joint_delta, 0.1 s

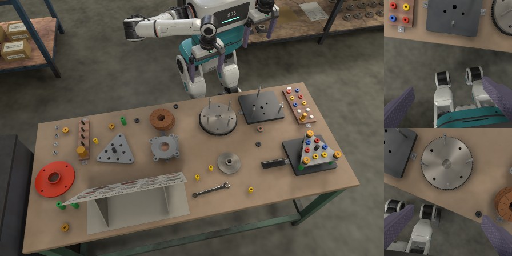R joints 134 57 -108 116 -61 98 -123, 362 -252 240, 0 0 -100, 0 -100 0, 128. L joints 121 26 -81 113 -55 98 -88, 299 62 269, 0 0 -100, 0 -100 0, 128. Torso joints 299. Base. Camera 1118 -705 1157, -48 24 -84, 45 89 0

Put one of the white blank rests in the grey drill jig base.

hold
